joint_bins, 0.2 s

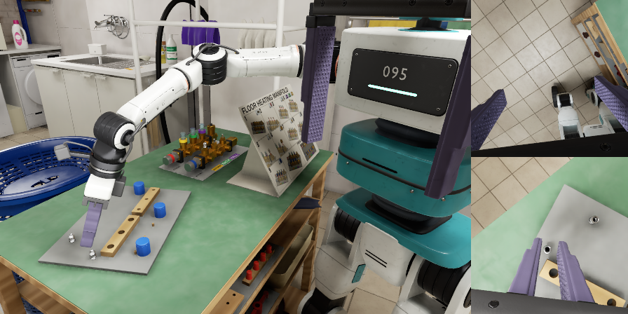R joints 91 30 -115 56 -92 57 -127, 677 -321 868, 32 -13 -94, -38 -93 0, 23. L joints 116 31 -82 78 -71 115 -127, 474 183 1207, 0 0 -100, 0 -100 0, 128. Torso joints 386. Base. Camera 737 354 1328, -51 -76 -41, -83 55 1

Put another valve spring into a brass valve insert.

121 125 128 122 127 123 127 46 128 128 128 128 128 128 128 255 128 128 128 128
